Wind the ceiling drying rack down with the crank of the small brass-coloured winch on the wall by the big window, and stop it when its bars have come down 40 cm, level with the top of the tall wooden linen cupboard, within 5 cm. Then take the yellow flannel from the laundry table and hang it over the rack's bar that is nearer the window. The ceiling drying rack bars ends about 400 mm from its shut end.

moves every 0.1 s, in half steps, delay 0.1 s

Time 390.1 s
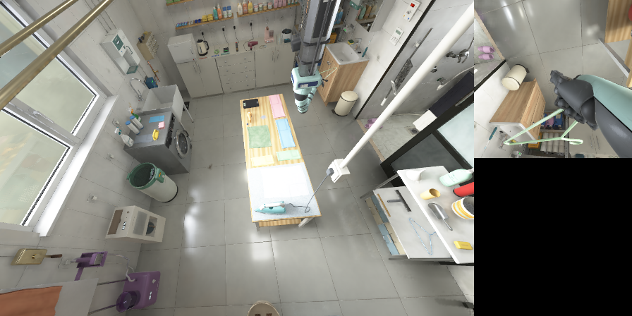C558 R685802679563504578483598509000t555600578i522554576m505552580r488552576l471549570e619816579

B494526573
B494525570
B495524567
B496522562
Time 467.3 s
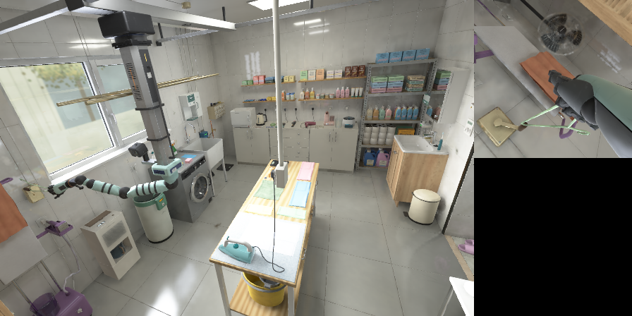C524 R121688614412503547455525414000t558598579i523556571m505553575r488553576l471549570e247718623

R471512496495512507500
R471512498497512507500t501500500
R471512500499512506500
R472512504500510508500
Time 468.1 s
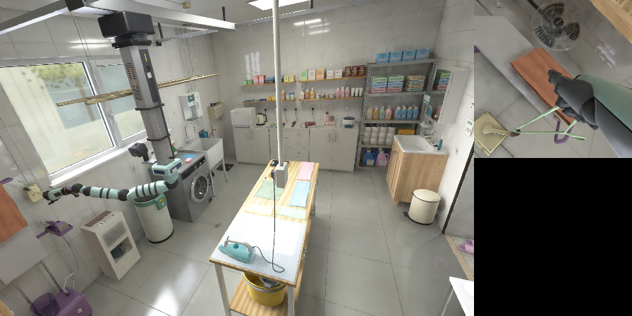C524 R117693604413495550450518415000t559598579i523555570m505553575r488552575l471549570e249718616

R473512510i500500499
R474512512502506508500
R476512511502504508500t501499500
R479516515502504508500
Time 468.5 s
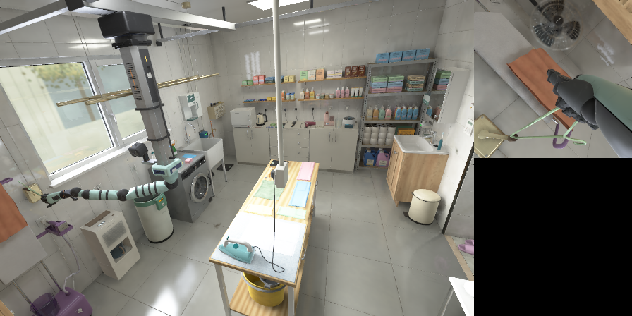C524 R115697600414492550449516415000t561597579i523554569m505553575r488552575l471549570e249717614

R479516515500502508500t501499500
R479518517502500508500
R482518520502500508500t501500501
R484510522
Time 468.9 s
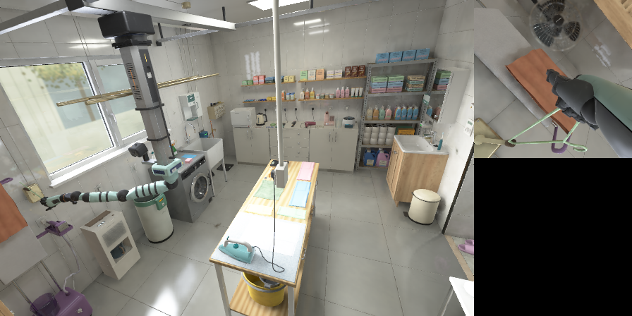C524 R113703599413487548451515414000t562596579i523554569m505553575r488552575l471549570e249720615

hold
hold
hold
R493476526497500495500
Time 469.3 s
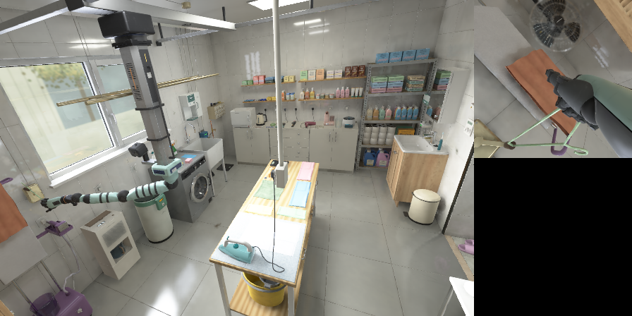C524 R112704598413486547451514414000t563596580i523554569m505553575r488552575l471549570e249720615

R495462526496498489500t501500500
R493466526500496490500
R491478524503494493500
R489490525503494495500t500499500
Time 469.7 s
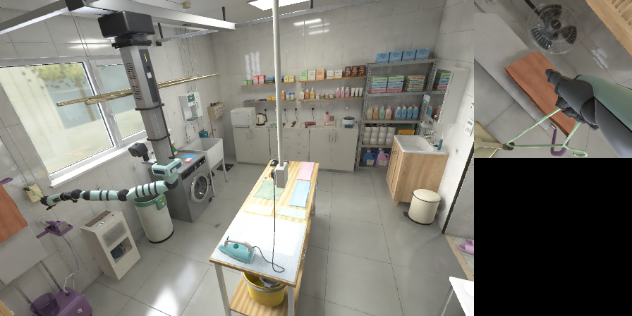C524 R113699599410492543456517412000t564596580i523554569m505553575r488552575l471549570e248719618

R488490521504494497500
hold
hold
R488494519
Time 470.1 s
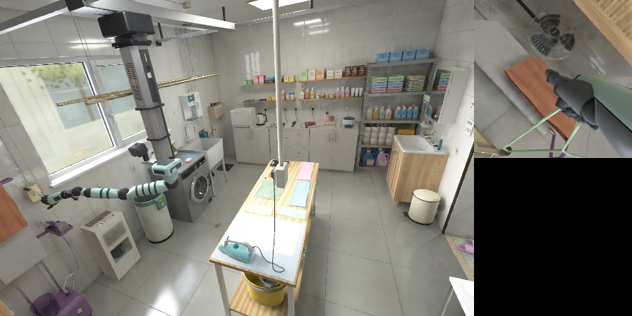C524 R114699600408493539460520410000t564595580i523554569m505553575r488552575l471549570e248718619

Rt500501500
R496496501500500500500
hold
hold
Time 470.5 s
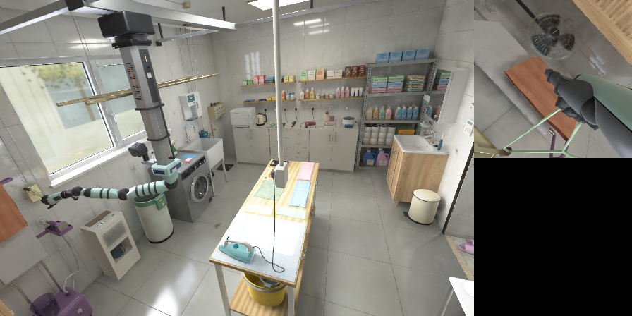C524 R114698599408494539460520410000t564596580i523554569m505553575r488552575l471549569e248718619

R495498507
Rt500499500
hold
R498498500
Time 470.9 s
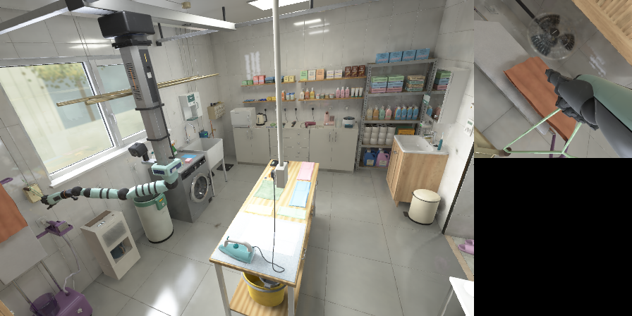C524 R114699599408494539460520410000t563596580i523554569m505553575r488552575l471549569e248718619

hold
Ri500500499
Rt500501500
hold
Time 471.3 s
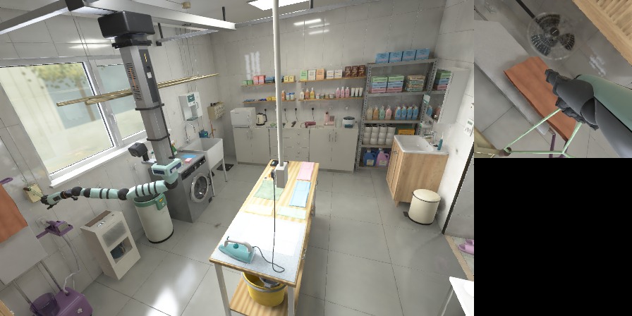C524 R114698599408494539460520410000t564596580i523554569m505553575r488552575l471549569e248718619

R500500500500500500500
hold
Rt500499500
hold
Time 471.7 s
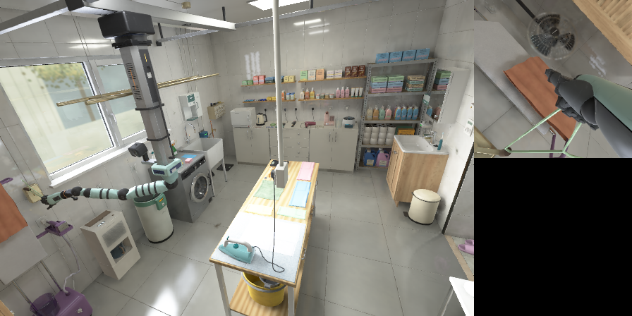C524 R114698599408494540460520411000t564596580i523554569m505553575r488552575l471549570e248719619

hold
Rt501500500i500500503m500500503r500500502l500500501
Ri500498509m500501505r500501506l500500502
Ri500502514m500502511l500501503
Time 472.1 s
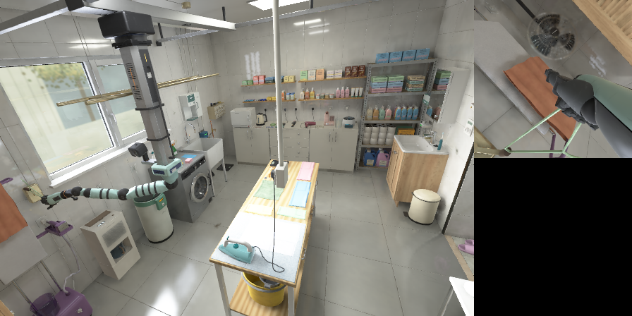C524 R114699599408494540460520411000t565596580i522553572m505553578r488552577l471549570e248719619

Ri500503510m500505511r500502508l500501503
Ri500504508m500505510r500502506
Ri500505508m500505507r500502505l500501502
Ri500506508
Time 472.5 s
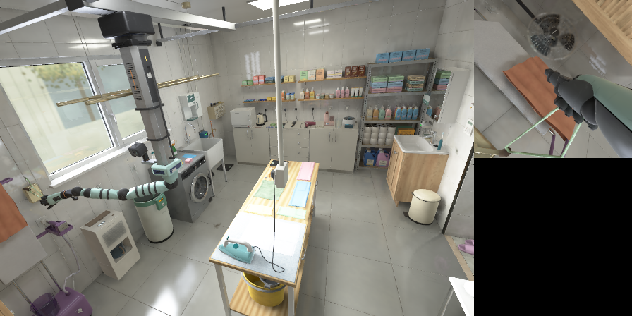C524 R114699599408494540460520411000t565596580i522555584m505558591r488554585l471549573e248719618

hold
R496498503l500501501
Rm500500499r500499500l500501501
Rl500500499
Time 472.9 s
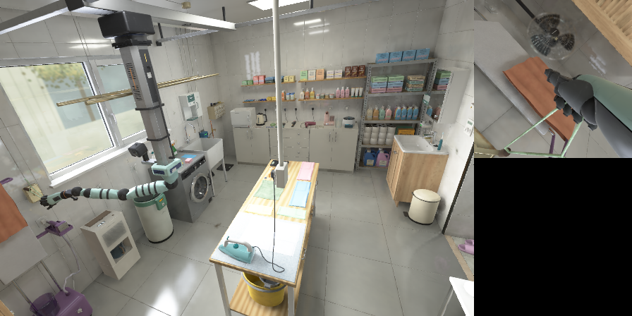C524 R114698599408494539460520410000t565596580i523559589m505560592r488555586l471550573e248719618

Ri500499499m500499499r500499499
Rt499500500i500499498m500499498r500499498
Ri500498498m500498498r500499498l500500499
Rt498501500i500498497m500498497r500499498
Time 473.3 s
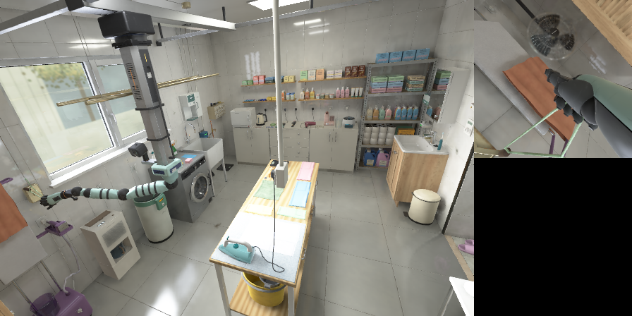C524 R114698599408494539460520410000t564596580i523558587m505559590r488554585l471550572e248719618

Rt496502499m500498497r500499498
Ri500498497m500498497r500499498l500499499
Ri500498497m500498497r500499497
Rt497501499m500498497
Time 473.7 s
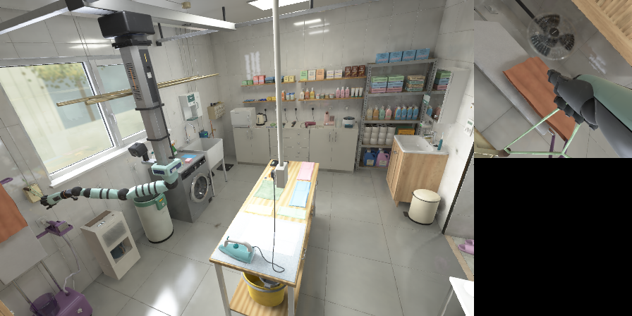C524 R114698599408494539460520410000t560598579i522556584m505556587r488552582l471549571e248719619

Rt496502499i500499498r500499498l500500499
Rt496502499i500499498m500499497r500499498
Rt497501499i500499498m500499497r500499498
Ri500499498r500499498l500500499
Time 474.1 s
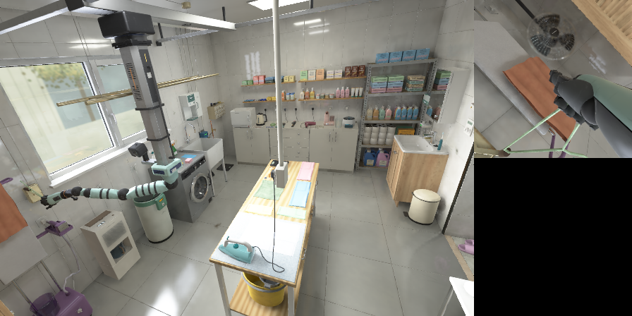C524 R114698599408494539460520410000t555600578i522555582m505555583r488552579l471549570e248719619

R497500505t499500500i500499498m500499498r500499498
R488498523498504502500t499500500i500499498m500499498
R480494539497508505500m500499498r500499498l500500499
R478494543497512505500i500499498m500499498
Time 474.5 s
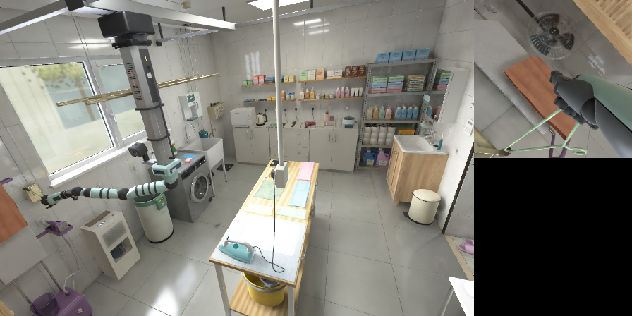C524 R113699599409493540460519410000t554600578i522554580m505554581r488551577l471549569e248717619

R478492541495514505500
R475496538495516505500m500499498r500500499
R478496531497516505500i500499499
R490492519498512502500
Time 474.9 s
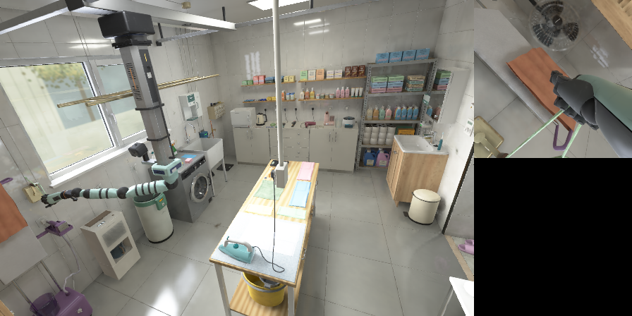C524 R110698606413489548450515414000t554600578i522553578m505553579r488550576l471549568e248711619

R505492503500508498500m500500499r500500499
R505488505499506496500
R504482511499504496500
R506482511499502496500
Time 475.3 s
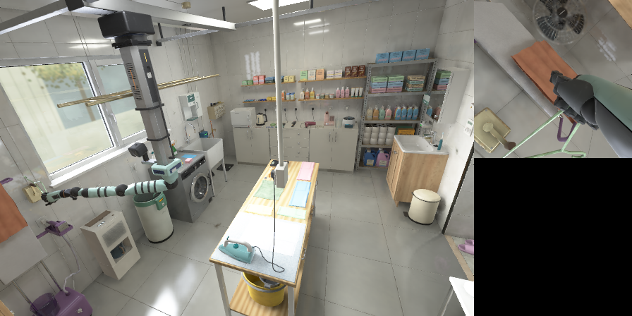C524 R111695608415491552447515417000t554600578i522552578m505553578r488551575l471549568e248709618

R506488511499502496500t501500500
R504492507
Rt502499500
hold
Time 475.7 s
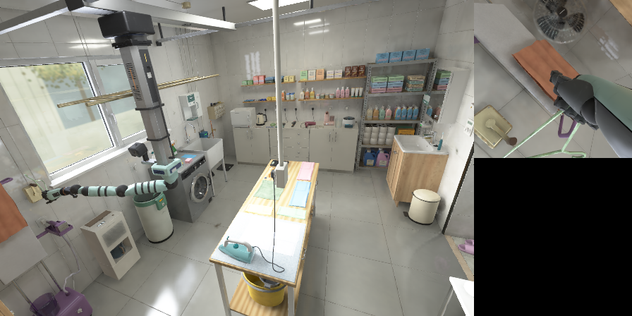C524 R112693609415493553447516417000t555600578i522552578m505553578r488551575l471549568e248710618

Rt502499501
R502500500
R515500495502498500500
R528500488504496497500
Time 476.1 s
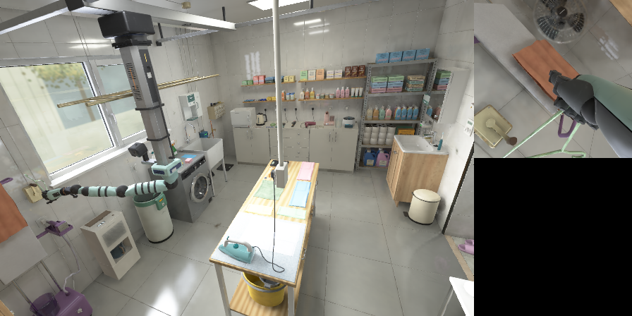C524 R113693609415493552447516417000t557599579i522552578m505553578r488551575l471549568e248715618

R527498492508494490500
R516492499515490485500
R509490504519486482500
R507494505520486479500t499501500
